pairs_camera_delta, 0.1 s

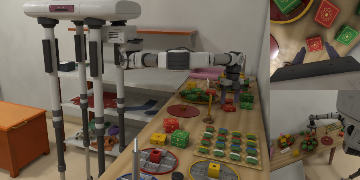R 490 58 1249, -1 95 30, 97 -7 25, 67. Base. Camera 479, 1 -95 -30

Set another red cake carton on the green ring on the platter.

position x=-1 y=+7 z=+2 rotation rx=-0.1 ry=+0.1 rz=+0.0 | base forward=+0 left=+0 turn_left=+0.0
